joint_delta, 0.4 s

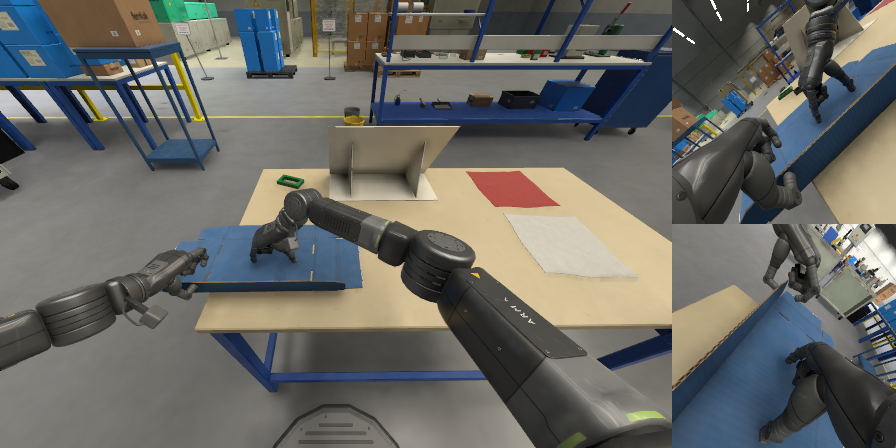R joints 77 -6 -80 52 92 -57 -42, 509 184 14, 1 2 -100, -1 100 2, 70, tips 15 -13 122, 15 100 125, 6 44 74, -10 40 66, -21 39 59. L joints 81 92 -103 128 15 -24 69, 428 338 54, 35 -9 -93, -91 23 -36, 26, tips 19 -19 106, 17 -76 108, 6 -44 74, -10 -40 67, -21 -39 60. Torso joints 241. Base. Head 0 39. Camera 117 1 534, 72 0 -69, 0 -100 0

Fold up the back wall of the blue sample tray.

R488493492482496501487485t501506501i502492502m500500500r500500500l500500500 L502480512480551493459498t498499498i500500499m500500500r500500499l500500499 T499 B500500500
